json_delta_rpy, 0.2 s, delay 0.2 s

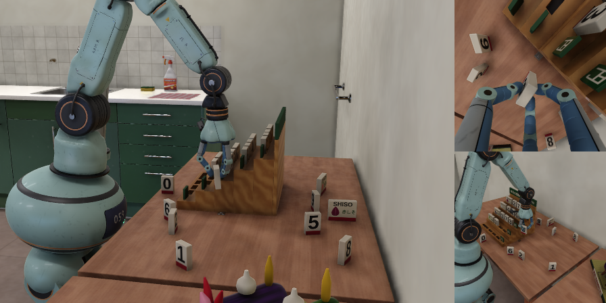R 361 14 965, 3 3 -100, 97 25 4, 18, tips 0 -22 146, 12 7 146, -13 7 146. Base. Camera 613 -1229 1333, -18 96 -24, 98 18 0

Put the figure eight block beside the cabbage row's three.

{"arm": {"position": {"x": -14.0, "y": 37.0, "z": 10.0}, "rotation": {"roll": 1.2, "pitch": -0.7, "yaw": -2.1}, "grip": 0.02}}
